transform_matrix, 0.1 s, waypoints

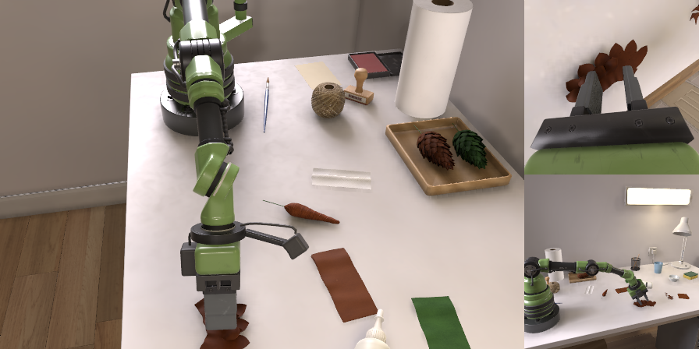R 361 -397 768, 29 -39 -87, 53 -70 49, 31. Camera 628 -684 1320, -44 64 -63, 83 56 -1
matrix: 0.799 0.527 0.289 0.361 0.601 -0.696 -0.393 -0.397 -0.006 0.487 -0.873 0.768; gripper: 0.031

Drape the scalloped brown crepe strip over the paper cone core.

matrix: 0.799 0.529 0.287 0.361 0.602 -0.697 -0.390 -0.396 -0.006 0.484 -0.875 0.763
